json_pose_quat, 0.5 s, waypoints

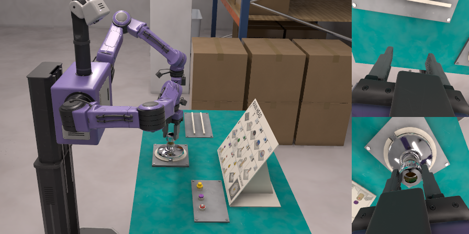R 407 26 105, 0 0 -100, -91 42 0, 43. L 417 326 157, 0 0 -100, 0 -100 0, 66. Base. Camera 473 -1591 937, -3 91 -42, 100 4 2
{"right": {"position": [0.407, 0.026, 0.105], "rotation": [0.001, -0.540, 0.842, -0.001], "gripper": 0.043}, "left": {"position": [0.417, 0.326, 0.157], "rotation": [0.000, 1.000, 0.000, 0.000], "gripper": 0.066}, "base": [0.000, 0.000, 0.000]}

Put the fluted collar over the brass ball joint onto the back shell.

{"right": {"position": [0.408, 0.027, 0.083], "rotation": [0.001, -0.539, 0.842, 0.000], "gripper": 0.033}, "left": {"rotation": [0.001, 1.000, 0.000, 0.001]}, "base": [0.000, 0.000, 0.001]}
